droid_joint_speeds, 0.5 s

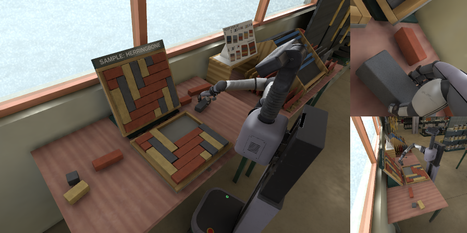R joints 99 90 66 113 -117 -44 36, 465 -344 832, 0 0 -100, 100 -2 0, 43, tips 14 11 105, 17 67 105, 3 67 106, -10 66 102. Torso joints 715. Base. Camera 49 762 1720, 37 -65 -66, -84 -54 6

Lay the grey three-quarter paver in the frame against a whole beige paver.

[0.13, 0.02, 0.11, 0.04, 0.18, -0.20, -0.13, 0.66, -0.003, 0.001, -0.002, 0.000, 0.000, 0.000, 0.000, 0.000, 0.000, 0.000, 0.000, 0.000, 0.000, 0.000, 0.000, 0.000]
